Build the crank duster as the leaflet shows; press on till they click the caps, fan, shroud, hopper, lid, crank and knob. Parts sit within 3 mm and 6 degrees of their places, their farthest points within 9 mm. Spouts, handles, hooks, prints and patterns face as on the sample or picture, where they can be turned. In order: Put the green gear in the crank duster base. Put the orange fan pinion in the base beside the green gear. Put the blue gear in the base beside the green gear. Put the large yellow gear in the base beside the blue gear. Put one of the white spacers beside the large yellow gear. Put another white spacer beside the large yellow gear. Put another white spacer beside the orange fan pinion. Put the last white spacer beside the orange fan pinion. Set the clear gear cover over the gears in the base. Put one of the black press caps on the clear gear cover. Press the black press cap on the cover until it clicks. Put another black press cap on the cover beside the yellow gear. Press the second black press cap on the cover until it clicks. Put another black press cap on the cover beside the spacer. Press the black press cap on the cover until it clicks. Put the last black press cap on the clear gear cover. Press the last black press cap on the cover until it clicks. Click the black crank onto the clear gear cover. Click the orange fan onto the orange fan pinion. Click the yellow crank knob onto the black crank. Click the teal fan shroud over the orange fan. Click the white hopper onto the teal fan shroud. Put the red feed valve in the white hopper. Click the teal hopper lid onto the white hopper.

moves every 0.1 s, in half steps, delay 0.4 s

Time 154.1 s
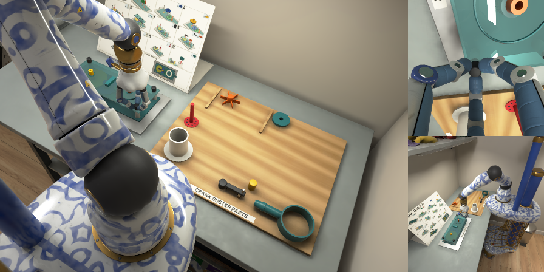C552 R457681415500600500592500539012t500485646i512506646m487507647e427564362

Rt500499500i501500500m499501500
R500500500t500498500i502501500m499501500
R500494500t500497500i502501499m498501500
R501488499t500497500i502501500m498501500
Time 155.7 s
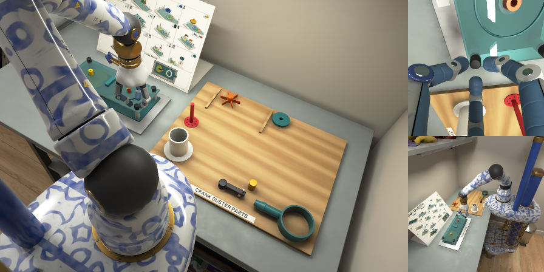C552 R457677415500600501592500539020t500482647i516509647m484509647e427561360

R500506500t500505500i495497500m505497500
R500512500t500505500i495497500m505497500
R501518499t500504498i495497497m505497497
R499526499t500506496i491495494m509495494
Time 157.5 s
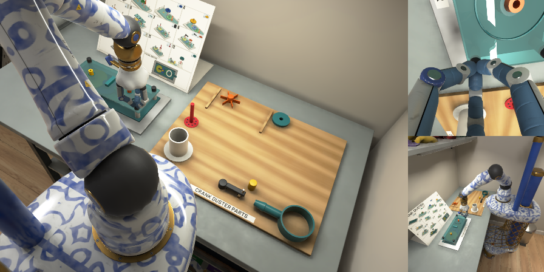C552 R457679415500600501592500539001t500493646i508504647m492504647e428562361

R570476437497468500500
R571490436499464499500e550460488
R568496438499464499500e547468493
R564498440499464499500e550470493
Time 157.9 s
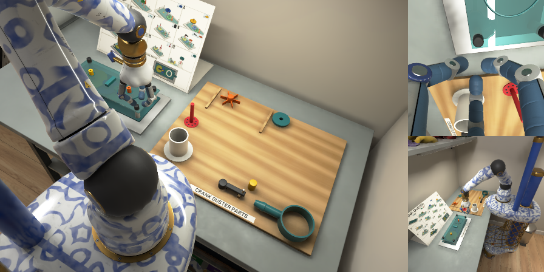C552 R463670409499600501589500545029t500475646i519511646m481511646e430556357

R560500444499464499500m499500500e552474493
R557500447499464499500e551478495
R556498448499462499500e550480493
R557498447499462499500e551482492
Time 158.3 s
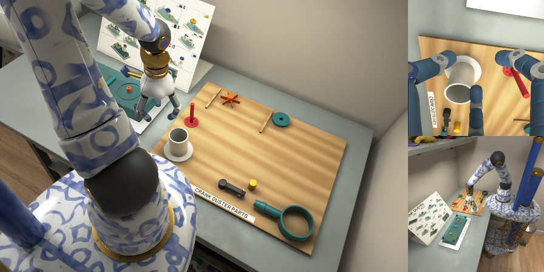C552 R479668396500600501574500567053t500465647i530517647m470517647e442546354

R558500448499464499500e552484491
R558500448499464499500e552486491
R558498445499464499500e554486489
R561498443500464500500e555488488
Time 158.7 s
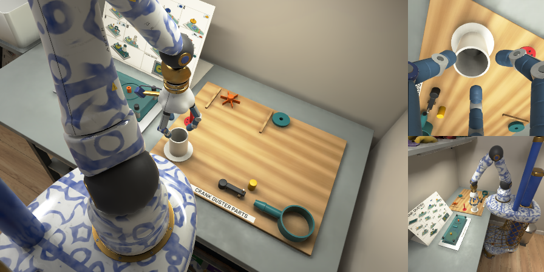C552 R492668384500600501552499585054t500465647i530517647m470517647e454540352

R566504441500464500500e558494491
R568510438499464499500e565500495
R568526438499468499500
R563540444499474499500
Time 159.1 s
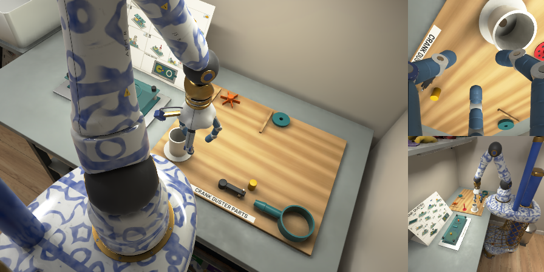C552 R505667372500600501527499596054t500465647i530517647m470517647e467536349

R543546464499486499500
R520544480
R506526492
R501508499
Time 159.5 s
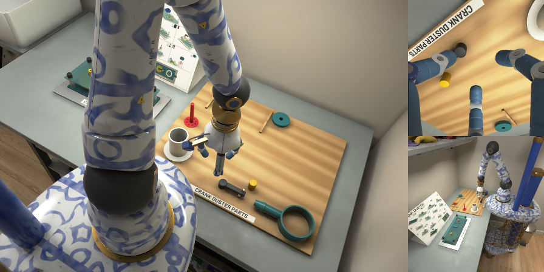C552 R520672359500600501502499600054t500465647i530517647m470517647e482536348

hold
hold
R500512500t500503500i497499500m503499500
R500526500t500505500i495497500m505497500
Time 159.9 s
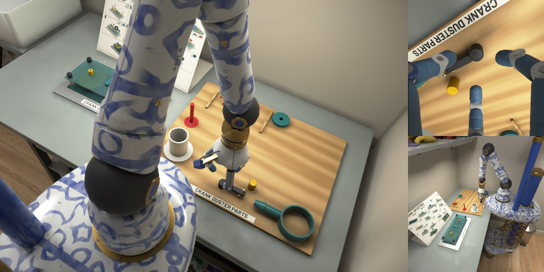C552 R525679355500600501498499600054t500465647i530517647m470517647e495540352

R501534501500502500500t500505500
R499536501t500505500i495497500m505497500
R500530500t500505500i495497500m505497500e542520500
R500524500t500505500i495497500m505497500e535516496
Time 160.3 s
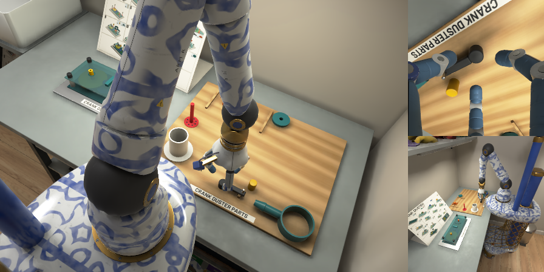C552 R525681355501600501498499600051t500466647i529517647m471517647e497541352

R500516500t500505500i495497500m505497500e528512492
R500508500t500505500i495497500m505497500e520506492
R500504500t500505500i495497500m505497500e510502496
Rt500505500i495497500m505497500e504502499
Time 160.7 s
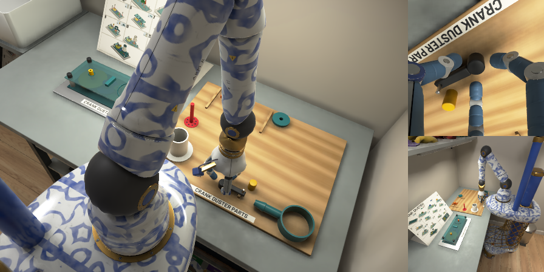C552 R525689355501600500499500600037t500473647i523513647m477513647e506546353

Rt500505500i495497500m505497500e501500499
Rt500505500i495497500m505497500e500500500
Rt500502499i497499499m503499499e500500500
Rt500504497i493496496m507496496e500500500
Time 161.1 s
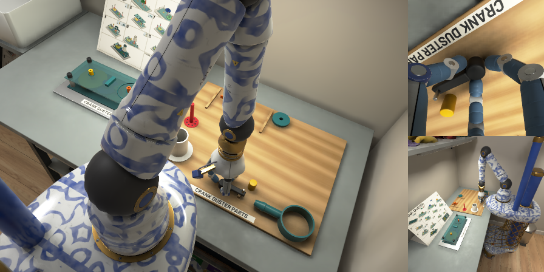C552 R525691355501600500499500600025t500479647i518510647m483510647e511547352

Rt500507496i491495494m509495494e500500500
R500496500i491495495m509495495
R499480501
R496460504
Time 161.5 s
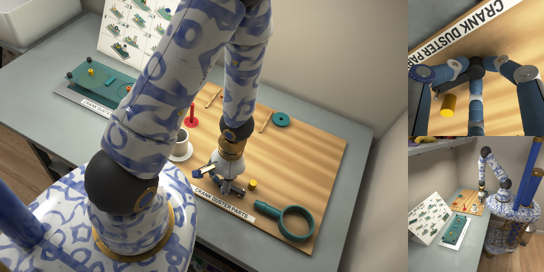C552 R525690355501600501499499600020t500482647i515509648m485509648e511547352

R486438520m508495496
R473426535
R457432553
R446444567
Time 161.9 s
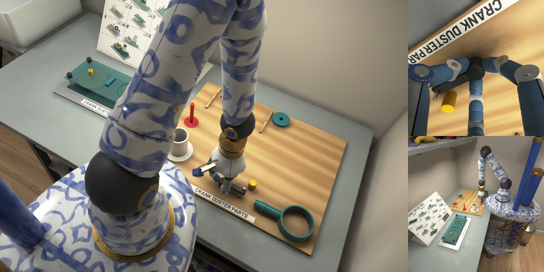C552 R525687356501600501499499600018t500482646i515508646m485508646e507546353

R437458573e411490492
R430468577
R427480577
R426488576
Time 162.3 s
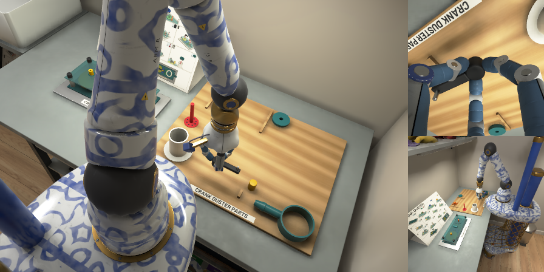C552 R517672365501600501499499600018t500482646i515508646m485508646e483538353

R423492576
R420494573e445518509
R417496573501498501500e443522511
R417498573e449524511
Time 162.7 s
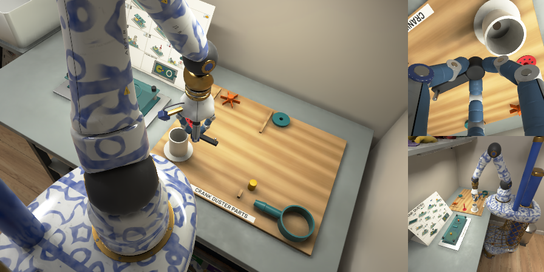C552 R501666382501600500499500600018t500482646i515508646m485508646e466537351

R417498570e453524512
R416498569e455526514
R415498567e456528512
R416498566e459532512
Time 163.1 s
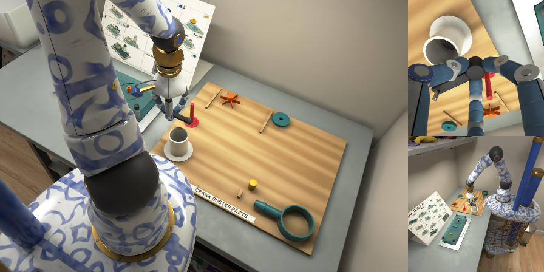C552 R483665398501600500498500600018t500482646i515508646m485508646e453541353

R416498566e462534515
R415498567501498501500e462538518
R416498566e466540519
R416498566e469544522
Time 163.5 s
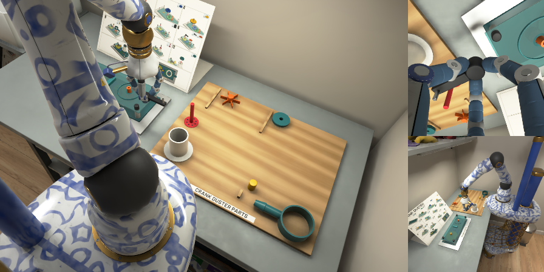C552 R464665412501600500498500600018t500482646i515508646m485508646e441547355

R416498569e471548525
R416498569e477550528
R416498569i493495496e481556532
R419500569e487564535
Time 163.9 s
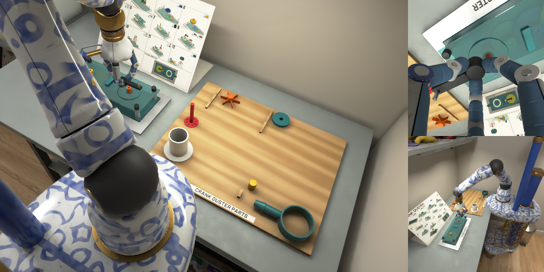C552 R444664427500600500497500600018t500482646i515508646m485508646e432556359

R429512564e494568540
R440524556e500570540
R466538534
R486544514
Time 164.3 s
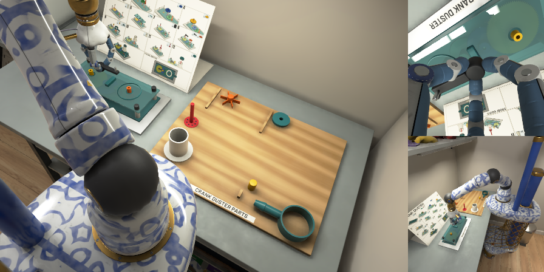C552 R425664441500600500497500600018t500482646i515508646m485508646e426568365

R500528506
hold
hold
hold
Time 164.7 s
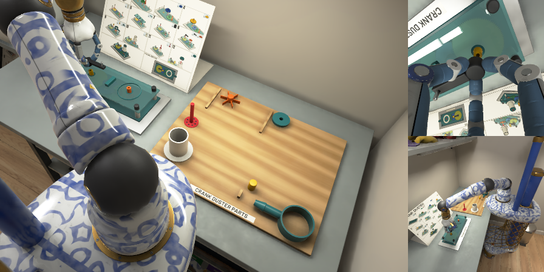C552 R414670450500600499497501600018t500482646i515508646m485508646e425582373

R500504500500502497500
R500510500500504497500
R500510500
R500508500499502499500
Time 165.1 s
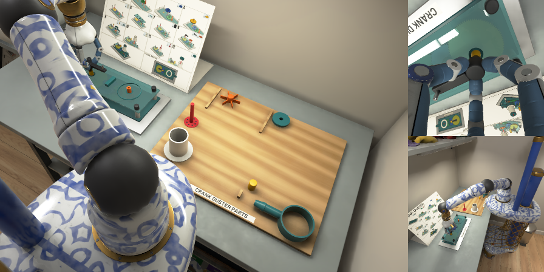C552 R414672451500600500497500600018t500482646i515508646m485508646e426584374

R500508500
R500510500
R500512500
R500510500
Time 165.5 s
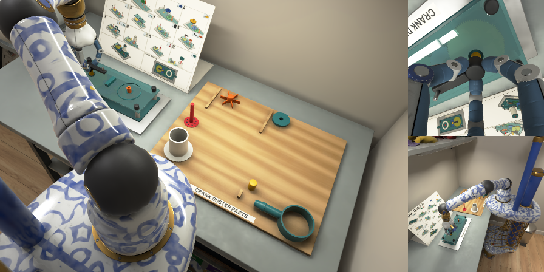C552 R414674451501600500499500600018t500482646i515508646m485508646e425586374

R500506500
hold
hold
hold
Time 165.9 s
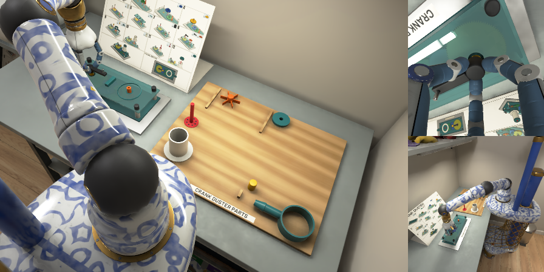C552 R414677451502600499499501600018t500482646i515508646m485508646e425588375

R500502500t500516492i481489489m519488488
R500504500t500528482i467481473m533480472
Rt500537472i458476457m542475456
R501502499
R501508499
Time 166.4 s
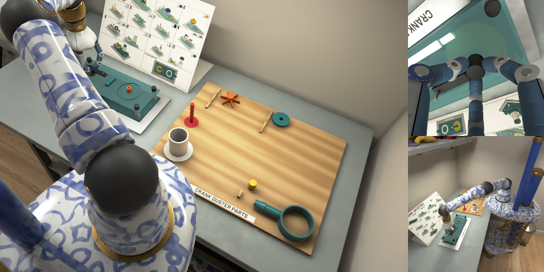C552 R414677451501600499499501600018t500482646i515508646m486508646e425588375

R500514500
R500522500t500535474
R500528500500500500500
R500530500
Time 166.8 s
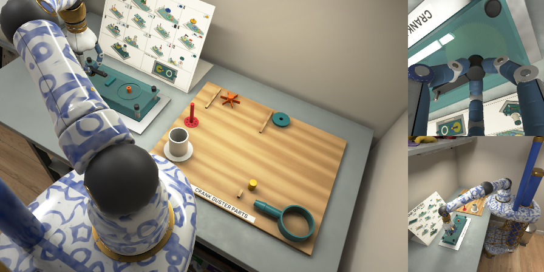C552 R414678451501600500499500600015t500484645i513508645m487508645e425589375

R500534500
hold
R500530500
R500520500
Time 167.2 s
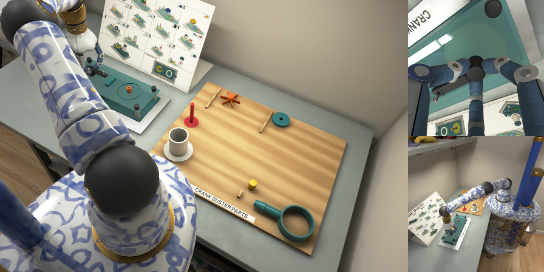C552 R414679451501600501499499600015t500484645i513508645m487508645e425589375

R500512500
R500510500
hold
hold
R500508500t500520490i475485483m525485483
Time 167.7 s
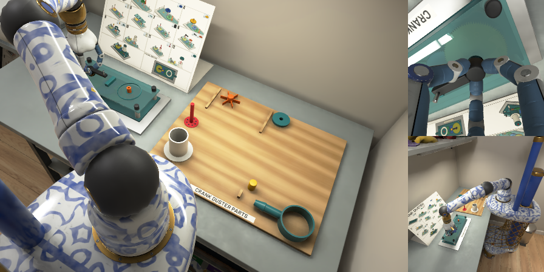C552 R414679451501600500499500600015t500484644i513508645m487508645e425589375

R500504500t500499500i499500500m501500500
R500502500i501500500m499500500
R500502500t500499500i501501500m499500500
R500498500t500499499m499500499
R501492499t500498500i501501500m499501500
R507474499t500490500i509505500m491505500
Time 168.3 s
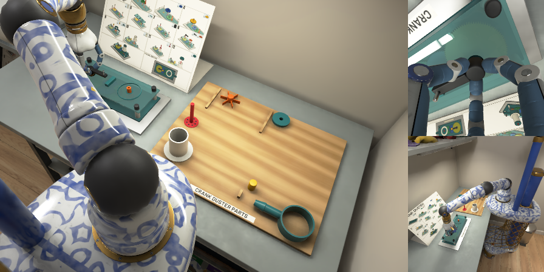C552 R414678451501600500499500600018t500482645i514509646m485509646e425588375

R517452497t500488501i512506500m489507500
R547444493500502500500t500492501i509505500m491505500e507456487
R574448489500504500500t500497501i505502501m495503501
R593462484500506500500i502501501
R605480481499508499500
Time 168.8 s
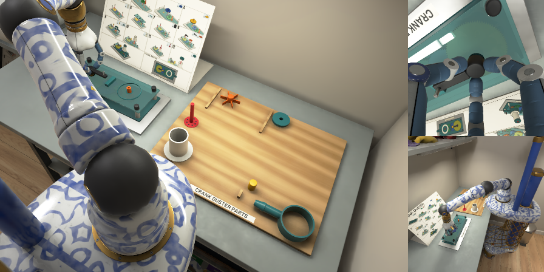C552 R414676451501600500499500600026t500478645i517511646m482510646e425586375

R608496481499510499500
R608504478500510500500e531472503
R605506478500510500500e531480506
R605508478500512500500e535484510
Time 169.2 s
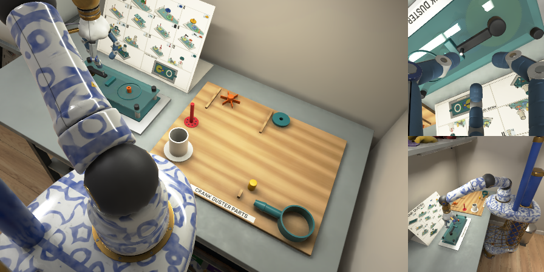C552 R429665449501600501502499600045t500470646i527515647m473516647e429575372

R608508478500512500500e541486513
R608508478499512499500e542490515
R609508480499512499500e545496517
R606508483500512500500e548498517
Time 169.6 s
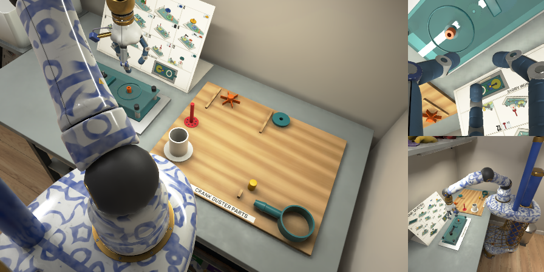C552 R453665445501600501510499600046t500470646i527516647m473516647e436568372

R606508483500512500500e552502519
R609508485500510500500e555508522
R608510490500510500500
R606510494500510500500
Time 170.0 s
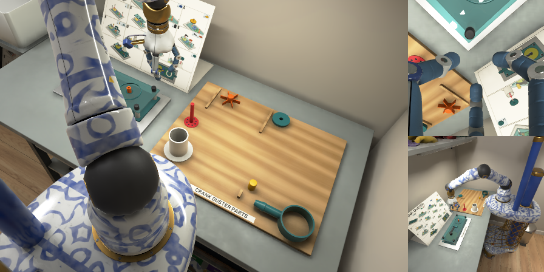C552 R477667440500600500519500598046t500470646i527516647m473516647e446565376

R609510497501510499500
R607514501501510499500
R600526505500508500500e566544525
R589540508500506500500e562552523
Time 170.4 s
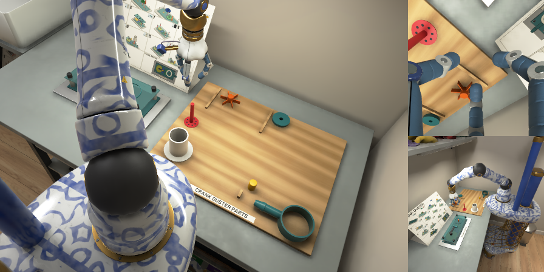C552 R501669438500600500527500596046t500470646i527516647m473516647e459567381

R562546506e545546517
R531544503
R510528502
hold
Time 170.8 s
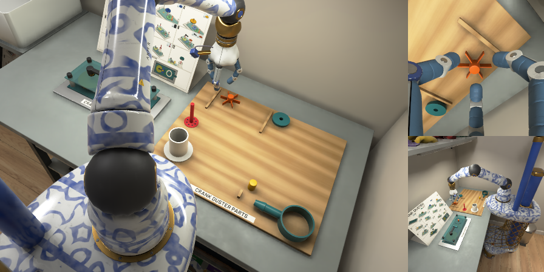C552 R525673438500600500534500594046t500470646i527516647m473516647e474574386

hold
hold
R499512501501500499500t500502500i497498500m503498500
R499524501t500505500i495497500m505497500
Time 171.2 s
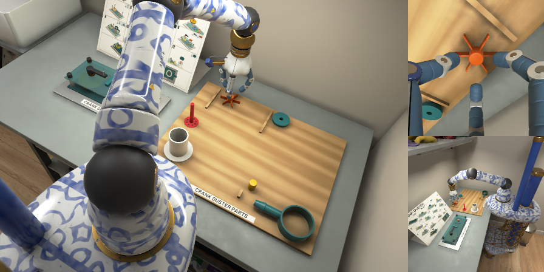C552 R534682439500600500535500594046t500470646i527516647m473516647e482582389

R500528500
R500528500t500505500i495497500m505497500
R499522499t500505500i495497500m505497500
R499512499t500505500i495497500m505497500
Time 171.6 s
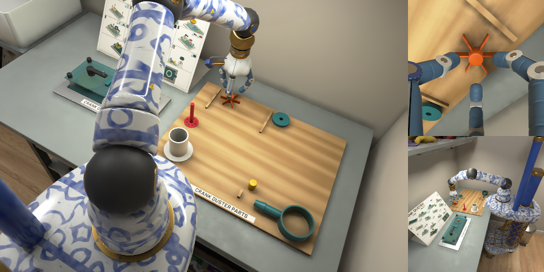C552 R534683439500600501535499594045t500470646i527515647m473516647e481582389

R500504500t500505500i495497500m505497500
Rt500505500i495497500m505497500
Rt500505500i495497500m505497500
Rt500505500i495497499m505497499
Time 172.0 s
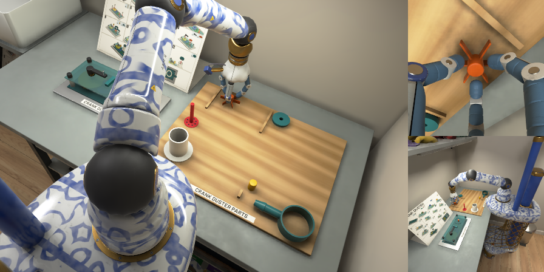C552 R533689439500600501535499594031t500476646i521512647m479512647e482585390

R500496500t500501500i498499499m502499499
R497482500t500503498i494497497m506496497
R490464498t500507496i490494494m510494494
R469446497t500509496i488493494m512493494
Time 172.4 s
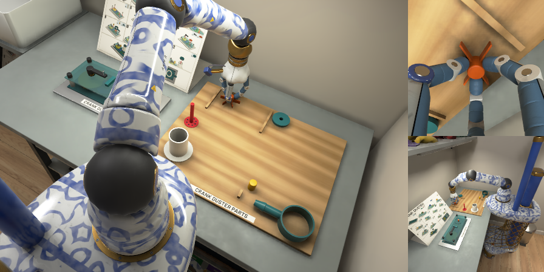C552 R534690439500600501535499594019t500482647i515509647m485509647e482586390

R448436498i489494494
R425442495500502500500e437452481
R410454494500504500500e427456477
R402468495499504501500e429466477
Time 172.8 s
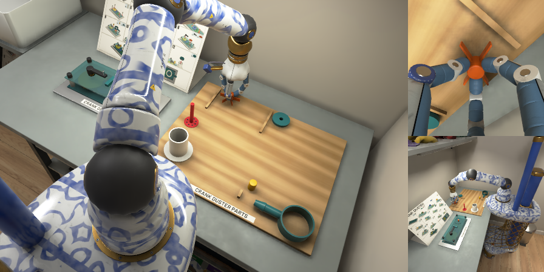C552 R533686439500600501535499594017t500483646i514508647m486508647e481583389

R400478495499506501500
R398484493499506501500
R398486493499506501500
R398488493499506501500
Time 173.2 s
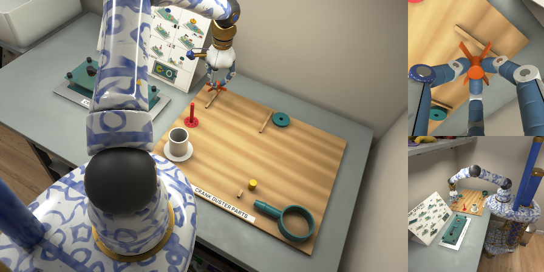C552 R517673438501600502537498593016t500484646i514508646m486508647e468571385

R397490492500504500500
R397490492500504500500e438492468
R395488493499506501500
R398490493497506500500
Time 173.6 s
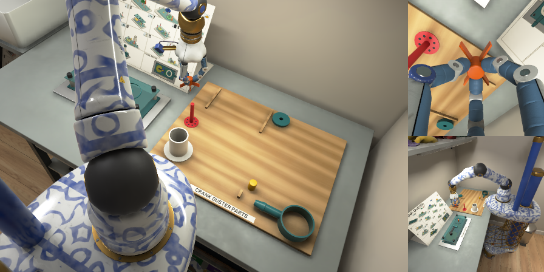C552 R494669436500600502541499591016t500484646i514508646m486508647e454565378

R402490495499504501500
R407498496500504500500
R422508495
R452524497e475516497
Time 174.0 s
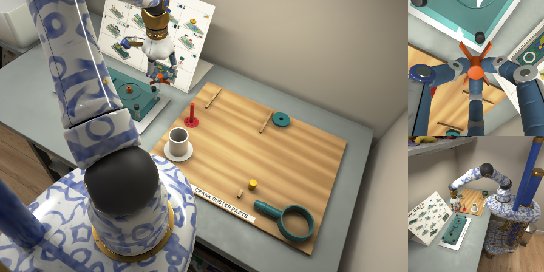C552 R471667434500600501544499590016t500484646i514508646m486508647e440563371

R480534500500500503500e486520508
R497524500
hold
hold
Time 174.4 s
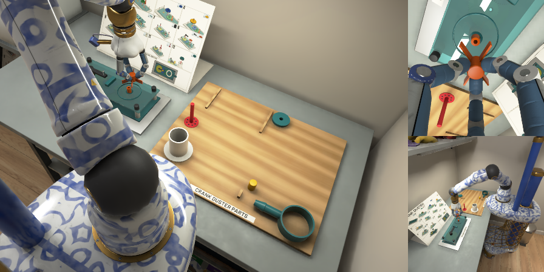C552 R451667433501600501547499588016t500484646i514508646m486508647e431563365

hold
R500504503499502499500
R500510503
R501512501497502500500
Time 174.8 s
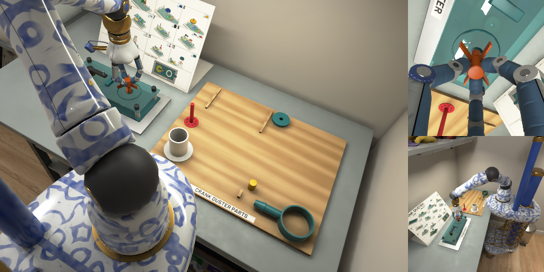C552 R448672433500600500547500588016t500484646i514508646m486508647e429566366

R503510500
R500508500500500500500
R500508500
R500510500
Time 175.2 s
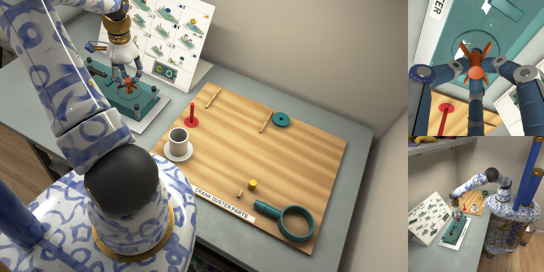C552 R448673433500600500548500588016t500484646i514508646m486508647e429567367

R500510500
hold
hold
R500504497
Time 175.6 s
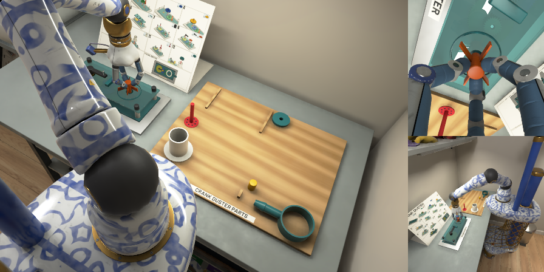C552 R448675433500600499548501588016t500484646i514508646m486508647e429568368

R500502494
R500502494
R500504494
R500506497
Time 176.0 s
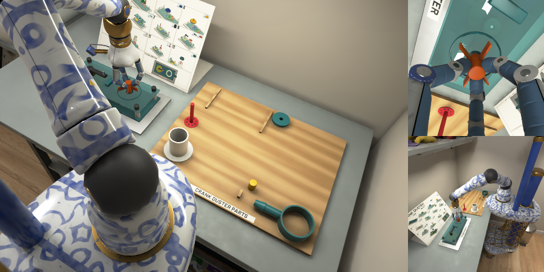C552 R448675433500600499548501588016t500484646i514508646m486509647e429569368

R500506503
hold
R500500503
hold
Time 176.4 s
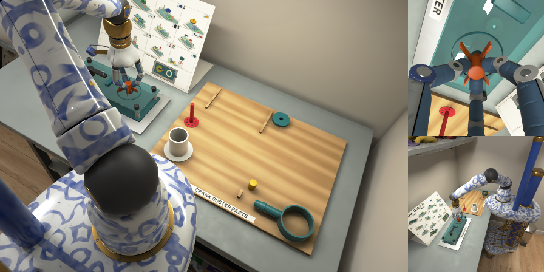C552 R448676432500600499548501588016t500484646i514508646m486508647e429568368

hold
R500506500t500512494i485492492m515491491
R500512500t500523486i471484479m529483478
Rt500534474i460477460m541476458
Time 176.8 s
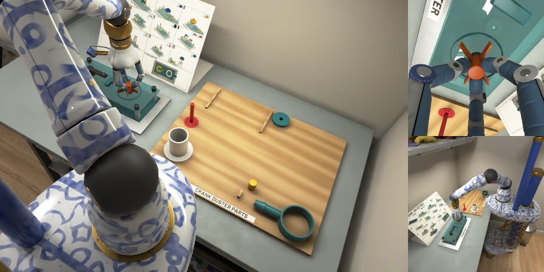C552 R448676433500600499548501588016t500484646i514508646m486508647e429569368

R501504501t500536472i458476457m542475455
R500510500
R500516500t500534474
R501524499
